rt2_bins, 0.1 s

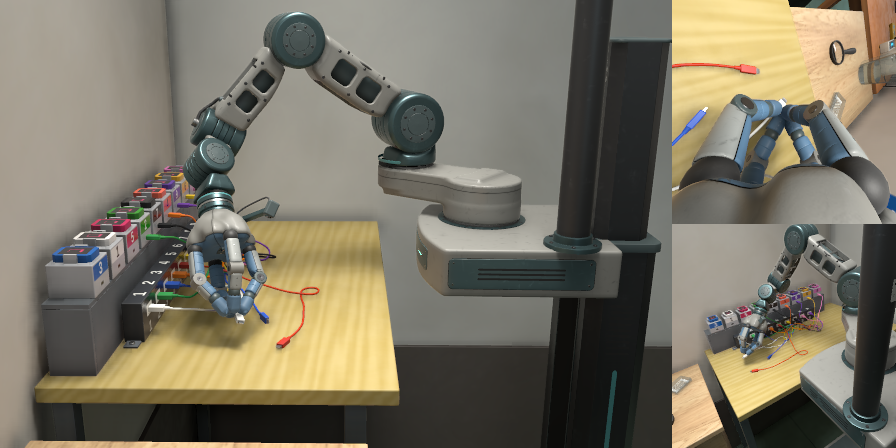R 477 250 64, -24 66 -71, 87 47 14, 9, tips 0 -17 158, 8 0 157, 0 11 158, -9 0 157. Base. Camera 267 1257 479, 4 -96 -27, -100 -5 0

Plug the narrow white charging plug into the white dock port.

0 128 128 130 128 128 125 255 128 128 128 128 128 128 128 128 128 128 128 128 128 128 128
